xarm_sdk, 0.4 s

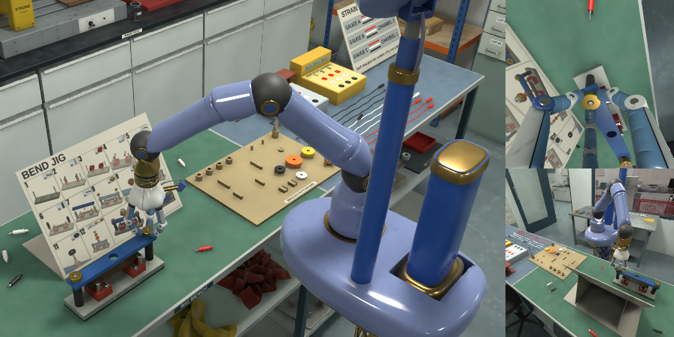R 445 370 123, 1 3 -100, -58 81 2, 24, tips 0 -18 146, 18 10 146, -17 11 146. Base. Camera -542 1180 1218, 51 -63 -58, -75 -66 5
arm.set_servo_cartesian([445.3, 370.2, 123.3, 179.0, 1.3, -144.5])
arm.set_gripper_position(142)
arm.move_thumb(0.0, -18.5, 145.8)
arm.move_index(18.3, 9.8, 145.6)
arm.move_middle(-16.9, 11.3, 146.0)
base.move(0.0, 0.0, 0.0)

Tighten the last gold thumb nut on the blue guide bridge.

arm.set_servo_cartesian([445.1, 369.9, 124.0, 178.4, 0.1, -196.0])
arm.set_gripper_position(52)
arm.move_thumb(0.0, -7.1, 141.2)
arm.move_index(4.1, 2.8, 138.8)
arm.move_middle(-3.4, 0.2, 138.3)
